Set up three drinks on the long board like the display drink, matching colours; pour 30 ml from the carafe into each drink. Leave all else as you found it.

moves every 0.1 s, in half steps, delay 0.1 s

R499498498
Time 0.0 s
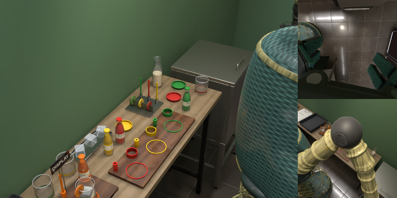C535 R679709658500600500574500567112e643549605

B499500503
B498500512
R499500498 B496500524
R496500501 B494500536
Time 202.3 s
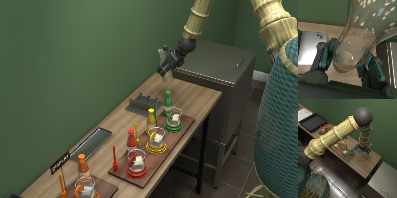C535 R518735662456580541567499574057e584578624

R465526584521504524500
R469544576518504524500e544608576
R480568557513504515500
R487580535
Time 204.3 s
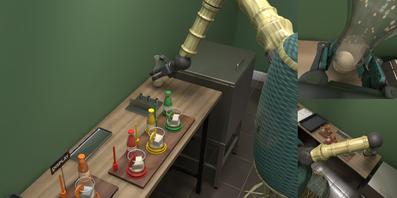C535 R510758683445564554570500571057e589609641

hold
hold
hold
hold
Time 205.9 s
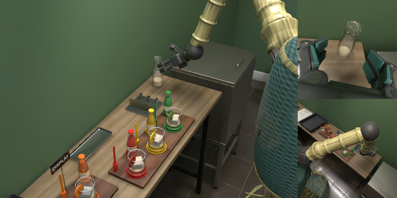C535 R522732671445564553570501571092e592579627

R499458498e477458462
R500480500e485482481
Re494496494
hold
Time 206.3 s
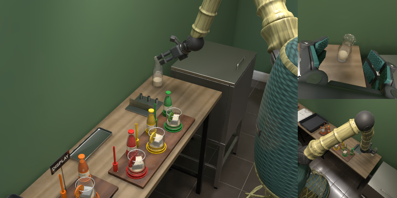C535 R522724671445564553570500571092e589574622

hold
hold
hold
R498494494
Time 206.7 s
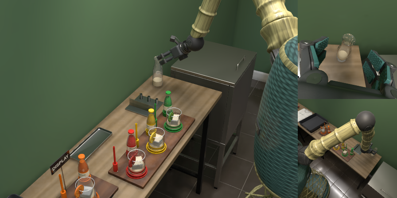C535 R522725671445564553570501571093e589574622

R498494494
hold
hold
hold
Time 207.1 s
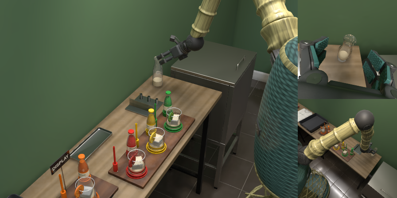C535 R522724671445564554570500571092e589573622

hold
R501498497
hold
hold
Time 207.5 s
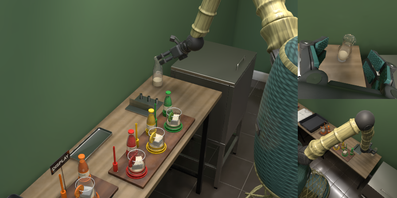C535 R522724671445564554570500571093e589573622

hold
hold
hold
hold
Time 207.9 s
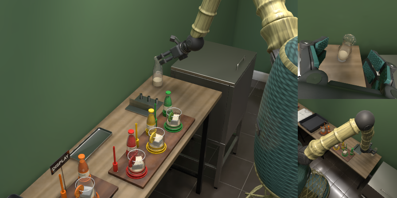C535 R522724671445564554570500571092e589573622

hold
hold
hold
hold
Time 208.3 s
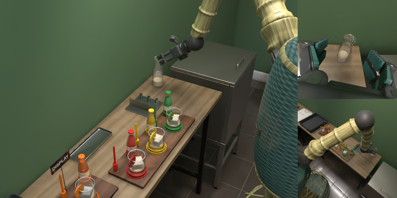C535 R522724671445564554570500571092e589573622

done
